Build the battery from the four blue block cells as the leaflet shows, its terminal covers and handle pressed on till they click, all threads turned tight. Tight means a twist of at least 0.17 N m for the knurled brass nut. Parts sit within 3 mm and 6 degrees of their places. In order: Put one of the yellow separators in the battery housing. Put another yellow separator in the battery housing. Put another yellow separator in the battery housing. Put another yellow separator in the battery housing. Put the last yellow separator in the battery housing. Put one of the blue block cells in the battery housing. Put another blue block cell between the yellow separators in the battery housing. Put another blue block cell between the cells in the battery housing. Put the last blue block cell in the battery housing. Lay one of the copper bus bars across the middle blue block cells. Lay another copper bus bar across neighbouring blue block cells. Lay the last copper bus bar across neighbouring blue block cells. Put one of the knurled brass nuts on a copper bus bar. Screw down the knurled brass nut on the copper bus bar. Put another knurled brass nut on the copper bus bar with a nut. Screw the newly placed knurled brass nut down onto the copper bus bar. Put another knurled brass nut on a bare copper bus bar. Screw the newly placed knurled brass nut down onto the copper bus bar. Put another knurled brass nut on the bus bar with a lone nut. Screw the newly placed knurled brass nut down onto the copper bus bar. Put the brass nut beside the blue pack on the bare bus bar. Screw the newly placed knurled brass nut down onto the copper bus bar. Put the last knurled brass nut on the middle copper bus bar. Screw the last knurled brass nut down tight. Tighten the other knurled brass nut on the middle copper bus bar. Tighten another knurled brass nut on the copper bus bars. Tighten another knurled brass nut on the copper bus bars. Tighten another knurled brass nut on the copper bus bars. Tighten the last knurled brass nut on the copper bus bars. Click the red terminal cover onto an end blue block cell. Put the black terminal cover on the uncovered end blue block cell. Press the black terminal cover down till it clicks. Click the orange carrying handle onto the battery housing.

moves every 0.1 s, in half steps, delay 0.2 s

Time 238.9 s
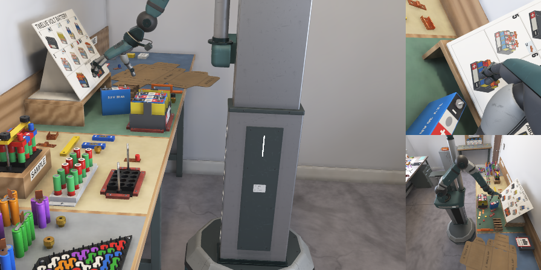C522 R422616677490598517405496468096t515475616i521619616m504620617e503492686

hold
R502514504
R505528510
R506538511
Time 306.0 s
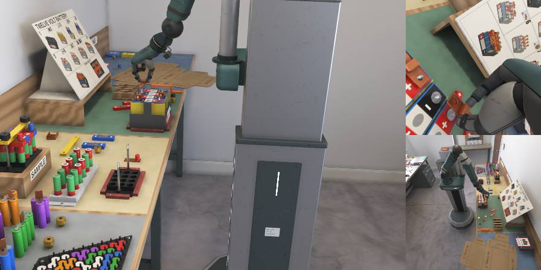C522 R449617671502596528400500507008t516530624i516560626m507544563e515488641

hold
hold
hold
hold
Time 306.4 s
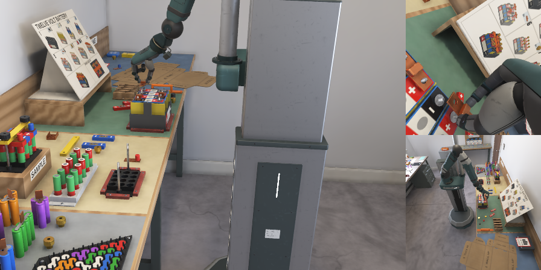C522 R449617671502596528400500508008t516530624i516560626m507544563e515488640

R500502500
R500512494
R500522489500498503500
R500518492
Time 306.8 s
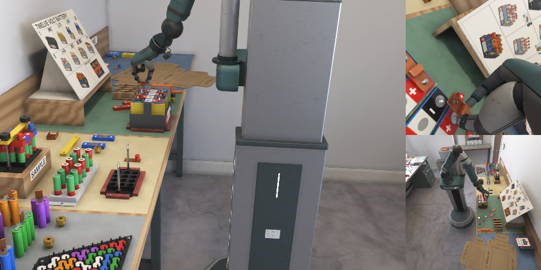C522 R449617670502596528400500508008t516530624i516560626m507544563e515488639

hold
hold
hold
R501504499
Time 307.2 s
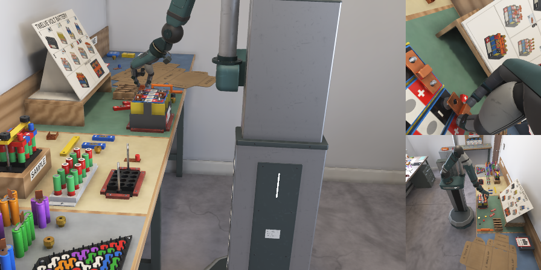C522 R449620669501596528400499507008t516530624i516560626m507544563e513490640

R501506499501500501500
R501510499
R500510500
R500512500
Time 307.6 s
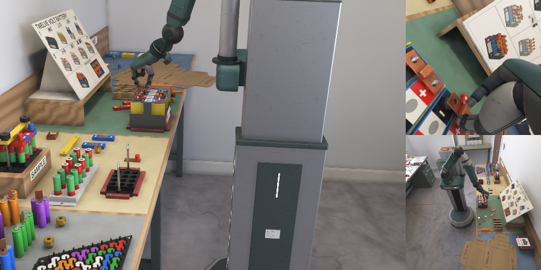C522 R449621668500596528400499507008t516530624i516560626m507544563e512490640

R500510500
hold
hold
hold
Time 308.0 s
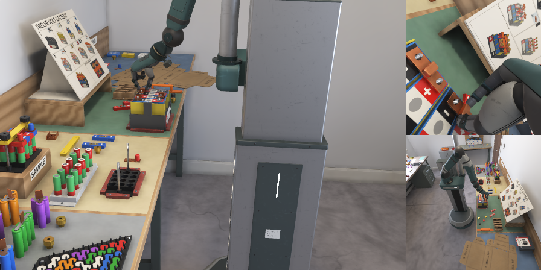C522 R449623668500596529400498507008t516530624i516560626m507544563e511492641

Rt500504499i501496499
Rt499500500i500499500
Rt500498500i500502500
Rt500496500i499504500
Rt500493500i499510499m500500502
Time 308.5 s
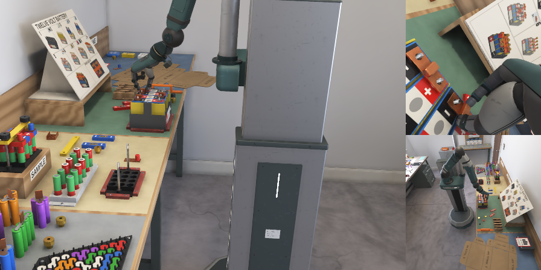C522 R449623668500596529400498507009t515529624i516561626m507544563e511492641

Ri500508499m500497504
Rt500499500i500504500m499499507
Rm499500506
Ri500499500m500501506
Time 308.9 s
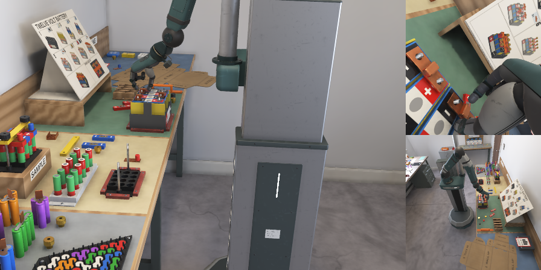C522 R449623668500596529400498507019t515523624i515570625m507543566e511492641

Rm500501504
Rm500500502
Rm500500502
hold
R499490499500500500500t500498500i500502500
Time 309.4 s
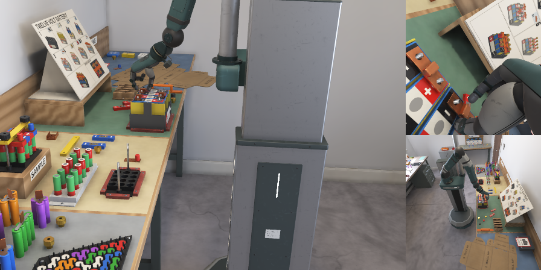C522 R449623668500596529400498507017t515524624i515569625m506543573e511492641

R496470493
R482462472497496500500
R461472439493492502500
R444486410489490500500
R438496393486490501500
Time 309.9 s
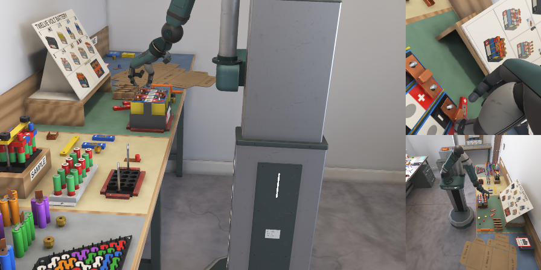C522 R448619666500596528400498506020t515523624i515571625m506543574e513489638

R441498382486488501500
R447498375486488501500
R453500369486488501500
R457500367487488499500
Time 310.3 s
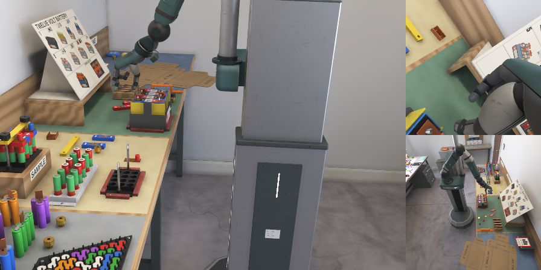C522 R436617645498598519400498498020t515522624i515571625m506543574e509489629

R467508368487488499500
R475518368487490499500
R483542375489490498500
R486568386490492496500
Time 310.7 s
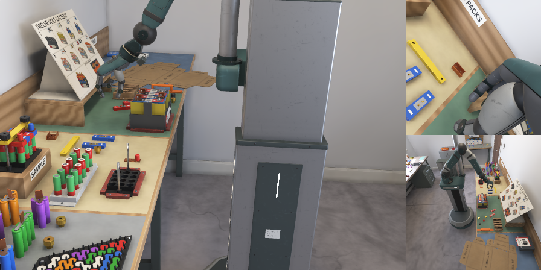C522 R427617622497599512400498491020t515522624i515571625m506543574e505492618

R491586404491492497500
R497590421493494499500
R502578439494496500500
R503560456496498499500
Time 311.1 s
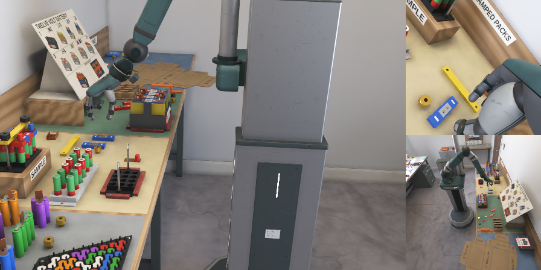C522 R424630596500600503401500484020t515522624i515571625m506543574e497502608

R502538472497498500500
R501516487
hold
R501500499
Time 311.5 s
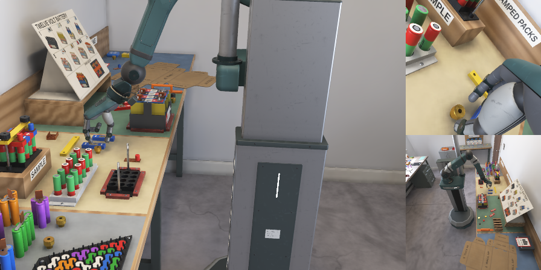C522 R424642586501600500402501481020t515522624i515571625m506543574e491512602

hold
R497506500
R496516502
R496524502
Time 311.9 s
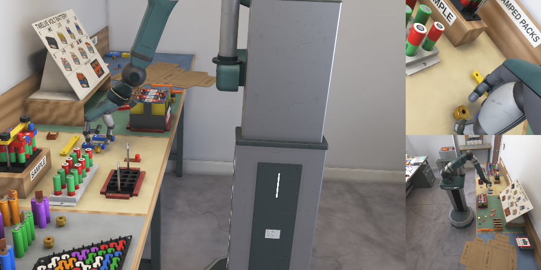C522 R424644585500600500402500481020t515522624i515571625m506543574e491513602

R497526500
R500518500
hold
hold
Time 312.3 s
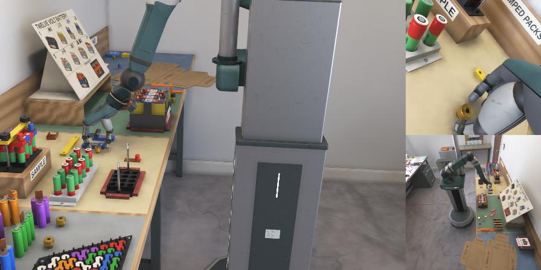C522 R423648585500600500402500481020t515522624i515571625m506543574e489516602

hold
R500500500
Rt500506500i500495500
hold
Ri500495500
Rt500505500i500495500
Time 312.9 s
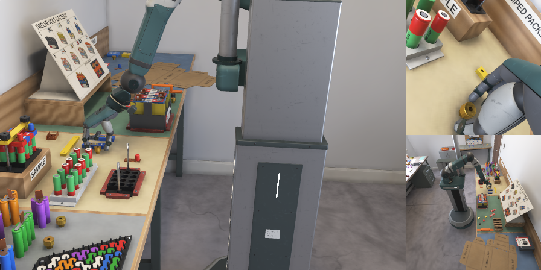C522 R423649585500600500402500481018t515524624i515570625m506543574e489517602

Rt500504500i500495500
Rt500504500i500495500
Rt500501499i500498499
Rt501505498i501495498m500500499
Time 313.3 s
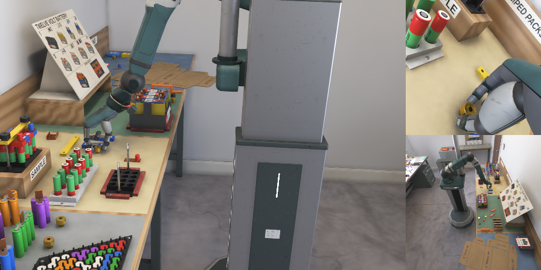C522 R423649585500600500402500481009t515530625i515564626m506543574e489517602

Rt501509497i502491497m500500497
Rt501511497i502490497
Rt501510498m500500497
Rm500500497
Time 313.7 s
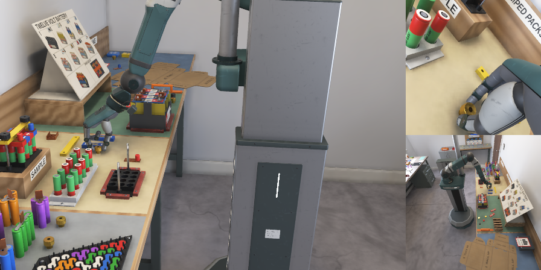C522 R423649585500600500402500481007t515531624i516563625m506543573e489517602

Rt501506499i500494499m500500497
Rt501503499i500497499m500500497
Rm500500497
R500496500i500496499
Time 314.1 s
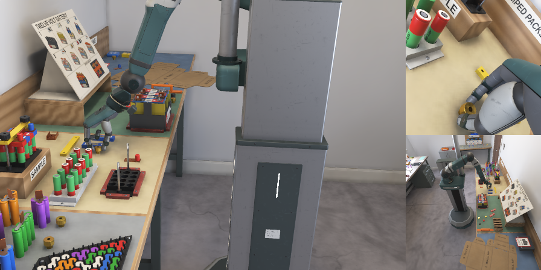C522 R423649585500600500402500481007t515531624i516563625m507544569e489517602

R500478500
R502456504
R505434515500502500500
R505418530500506500500
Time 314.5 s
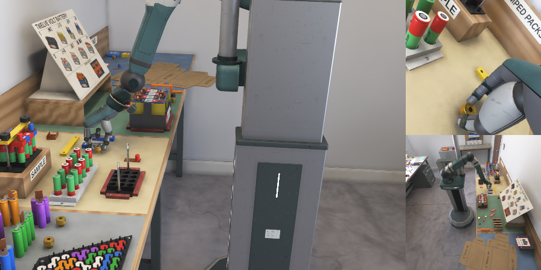C522 R423648585500600500402500481008t515530624i515563625m507544567e490516602

R509404546500510500500
R512398560500512500500t500505499
R520410579501516499500i501495499m500501500
R526430598501520499500t501507498i501493498m500501499
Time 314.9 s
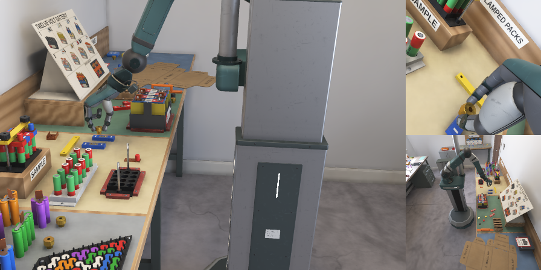C522 R424631591500600500401500485008t515530624i515563625m507544566e497503606

R535458612501522499500t501507498i501492498m500501498
R542480619501524499500t501508498i501491498m500501497
R550494620500526500500t501509498i501491497
R552500617500526500500
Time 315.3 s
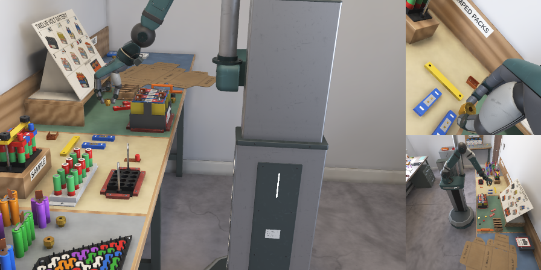C522 R429616610500600500400500498008t515531624i516563625m507545565e507490615

R556502607501524499500t501511497i501490497
R554502594501522499500
R548502575501518499500
R534500554501512499500
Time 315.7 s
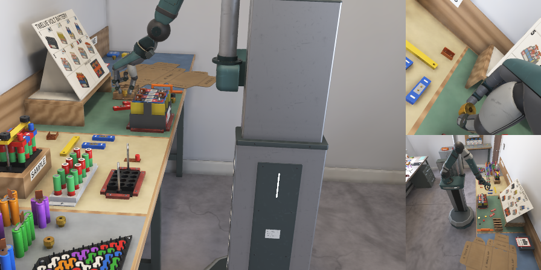C522 R440615632500600500401500516008t515531624i515562625m507545563e512486625

R519500529t501509498i501492498
R508502512500502500500t502505499i501495499
Rt501504499i500496499m500499501
R500500503i501495499m500499502
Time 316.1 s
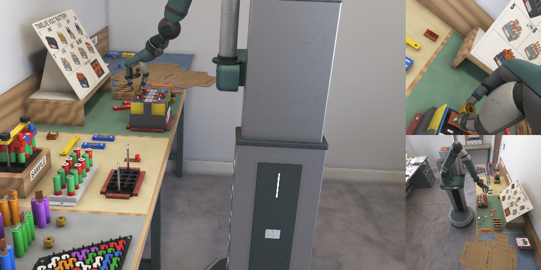C522 R447616643501600500403501525007t515531624i515562625m507545563e515485629

R500498503500500500500m500499503
hold
R500504500
R503514500503498500500
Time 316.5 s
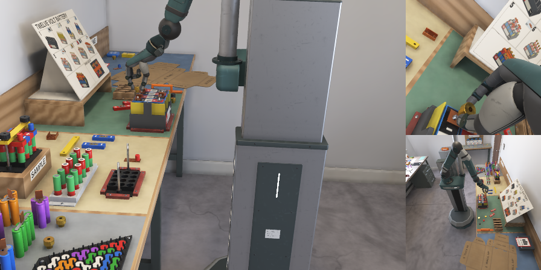C522 R447616644500600500403500526008t515531624i515563626m507544565e515485630

R503518500
R503518500
R501514499
R501512499
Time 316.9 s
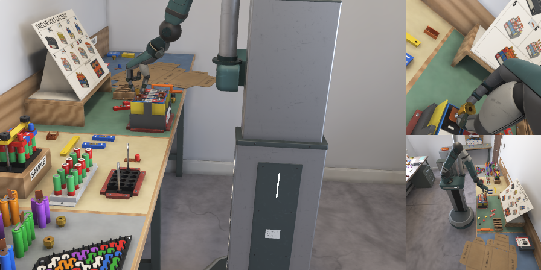C522 R448618644500600501403500525008t515531624i516563626m507544566e514486630

R500508500
hold
hold
Rt501510497i502490497
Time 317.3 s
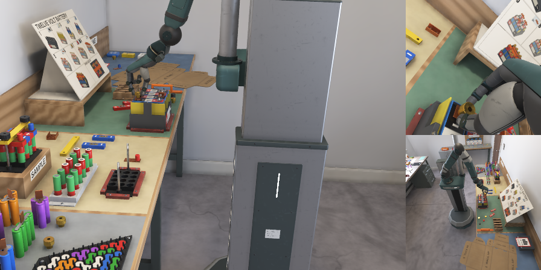C522 R448621644500600501403500525008t516531624i516562626m507544566e512488631

Rt500500499i500500499m500500502
Rt500495500i500505500m500500503
Rt496496500i503505500m500500503
Rt491499500i509501500m500500503
Rt486504500i512496500
Rt487506500i511494500m500500502
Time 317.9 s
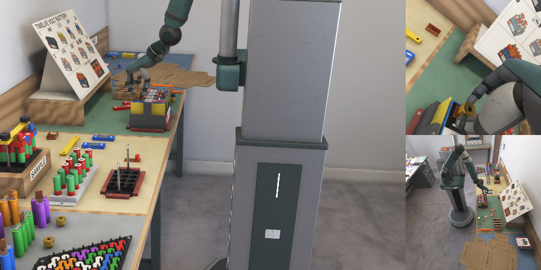C522 R448621644500600501403500525013t515527624i517566625m507544569e511488631

Rt494508500i505493500
Rt503510500i498491499m500500501
Rt509512499i494488497m500500501
Rt511507500
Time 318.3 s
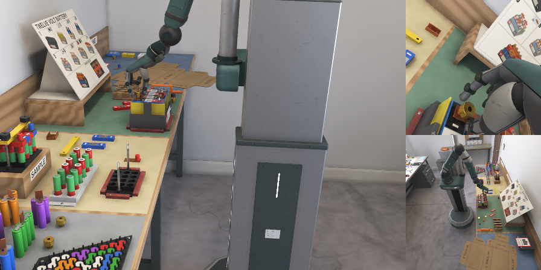C522 R448621644500600501403500525005t500532624i530560625m507544571e511488631

Rt510506499i496493497
Ri495493497m500500501
Rt510507498i494493497
Rt511507498i494493497
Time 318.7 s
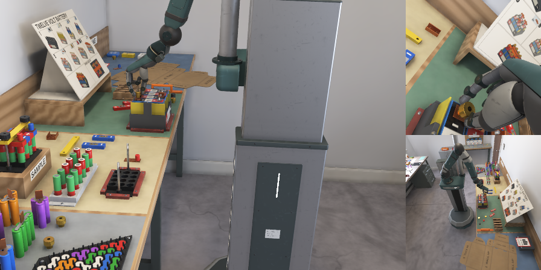C522 R448621644500600501403500525000t504536625i527557625m507544572e512488631

Rt512508497i495492497
Rt512509497i495491497
Rt511511496i496490496
Ri497490496
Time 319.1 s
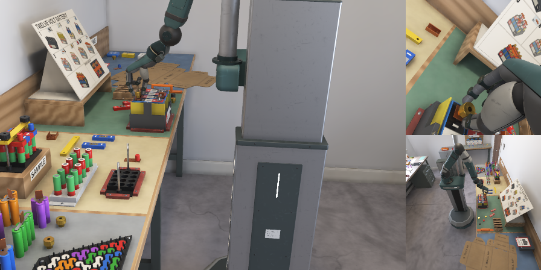C522 R448621644500600501403500525004t508532625i522560626m507544573e511488631

Rt504500500i497501500
Rt503498500i498503500
Rt502495500i499505500
Rt499496500i501504500
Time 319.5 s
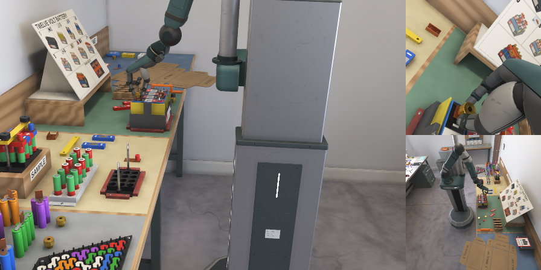C522 R448621644500600501403500525008t515530624i516562626m507544573e511488631

Rt493498500i506502500
Rt487503500i512498500
Rt485507500i513494500
Rt491508500i509493500
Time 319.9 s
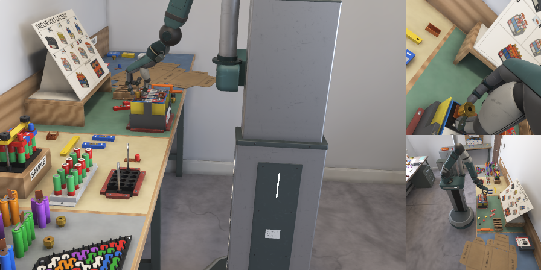C522 R448621644500600501403500525014t515526625i517566626m507544573e511488631

Rt499509499i501491499
Rt507511498i496489497
Rt509511498i493488496
Rt510507499i495492497
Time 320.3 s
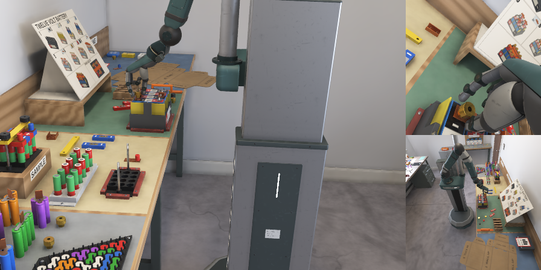C522 R448621644500600501403500525002t501534625i530559626m507544573e511488631

hold
Rt510506499i495493497
Rt511507498
Rt512507497i494493496
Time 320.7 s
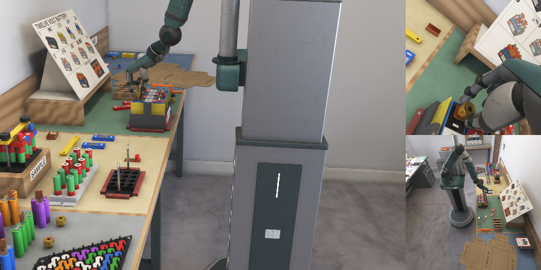C522 R448621644500600501403500525000t504536624i527557625m507544573e511488631

Rt512509497i494492497
Rt511510497i494491497
Rt510511497
hold
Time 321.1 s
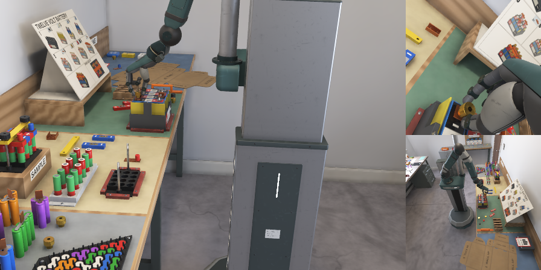C522 R448621644500600501403500525005t509532624i521560625m507544573e511488631

Rt504499500i499502500
Rt502496500i499505500
Rt501495500
Rt495497500i503503500
